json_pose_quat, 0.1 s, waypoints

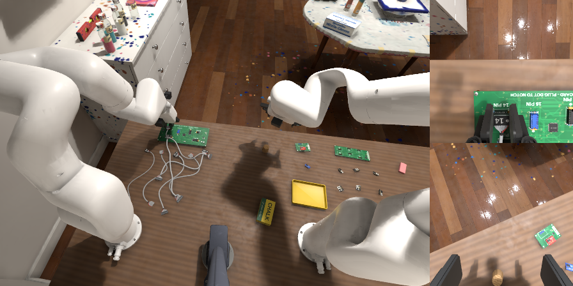R 470 -223 160, 44 -24 -87, -49 -87 0, 89. L 506 246 52, 25 -2 -97, -10 -100 0, 19. Camera -89 4 796, 56 3 -83, 6 -100 0
{"right": {"position": [0.470, -0.223, 0.160], "rotation": [0.064, 0.935, -0.243, 0.251], "gripper": 0.089}, "left": {"position": [0.506, 0.246, 0.052], "rotation": [0.006, 0.991, -0.048, 0.124], "gripper": 0.019}}

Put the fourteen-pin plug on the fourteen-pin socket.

{"right": {"position": [0.470, -0.222, 0.160], "rotation": [0.065, 0.935, -0.241, 0.251]}, "left": {"position": [0.504, 0.246, 0.047], "gripper": 0.000}}
